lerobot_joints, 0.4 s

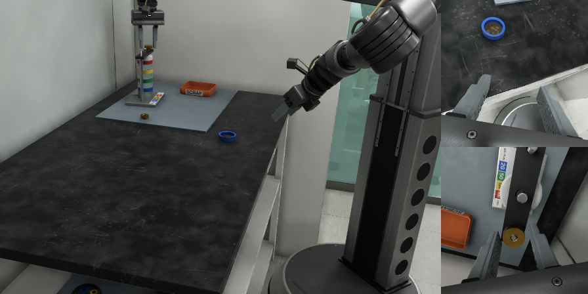R joints 92 62 -132 54 -56 23 -167, 456 -700 983, 0 0 -100, 97 -24 0, 37. L joints 60 9 -123 111 -9 -46 -104, 298 -92 895, 16 -63 -76, -97 -26 0, 62. Torso joints 900. Base. Camera 1145 935 1348, -49 -78 -39, -86 51 4
{"right_j1.pos": 92.0, "right_j2.pos": 62.5, "right_j3.pos": -132.2, "right_j4.pos": 54.4, "right_j5.pos": -55.6, "right_j6.pos": 22.9, "right_j7.pos": -167.1, "right_grip.pos": 33, "left_j1.pos": 59.7, "left_j2.pos": 8.9, "left_j3.pos": -122.8, "left_j4.pos": 111.1, "left_j5.pos": -8.6, "left_j6.pos": -46.0, "left_j7.pos": -103.7, "left_grip.pos": 56, "t1.pos": 900.2, "forward.pos": 0.0, "left.pos": 0.0, "turn_left.pos": 0.0}

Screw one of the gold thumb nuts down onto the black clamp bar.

{"right_j1.pos": 91.9, "right_j2.pos": 62.4, "right_j3.pos": -132.1, "right_j4.pos": 54.5, "right_j5.pos": -55.6, "right_j6.pos": 22.8, "right_j7.pos": -167.0, "right_grip.pos": 20, "left_j1.pos": 59.7, "left_j2.pos": 8.9, "left_j3.pos": -122.8, "left_j4.pos": 111.1, "left_j5.pos": -8.6, "left_j6.pos": -46.0, "left_j7.pos": -103.6, "left_grip.pos": 56, "t1.pos": 900.2, "forward.pos": 0.0, "left.pos": 0.0, "turn_left.pos": 0.0}
